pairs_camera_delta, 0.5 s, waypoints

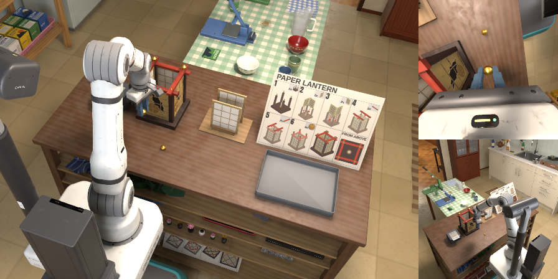R -245 -109 1513, -6 64 77, -54 62 -56, 21. Base. Camera 1282, 6 -64 -76

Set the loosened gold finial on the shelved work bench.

position x=+2 y=+92 z=+39 rotation rx=-4.0 ry=+40.9 rz=+48.5 grip=-20 | base forward=+0 left=+0 turn_left=+0.0
